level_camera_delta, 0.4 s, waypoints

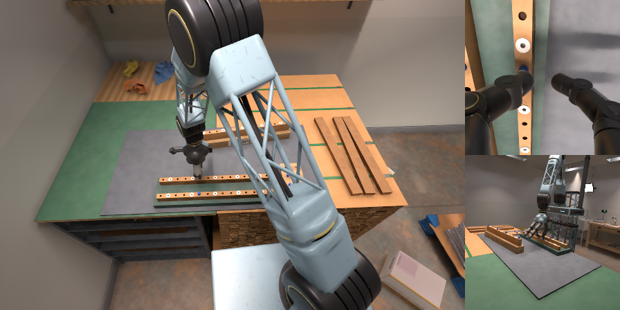R -145 833 555, 0 100 -1, -4 1 100, 19, tips 0 -22 176, 30 124 157, 0 20 178, -30 124 157. Camera 938, 0 80 60, 100 0 0

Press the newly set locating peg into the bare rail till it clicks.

R549491501502500500504t500497502i500499500m500500500r500500500
